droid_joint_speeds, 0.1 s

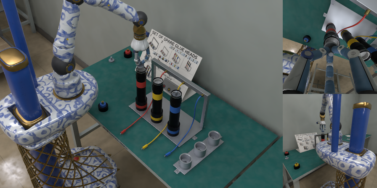R joints -4 13 -29 114 7 54 68, 420 -143 1063, -1 -1 -100, -11 -99 1, 7, tips 0 -9 146, 12 7 146, -11 6 146. Torso joints 595. Base. Camera -512 -1198 2132, 49 55 -68, 74 -67 0

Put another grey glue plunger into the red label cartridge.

[0.06, 0.08, 0.00, -0.03, 0.05, -0.04, -0.08, 1.00, 0.000, 0.000, 0.000, 0.000, 0.000, 0.000, 0.000, 0.000, 0.000, 0.000, 0.000, 0.000, 0.00]
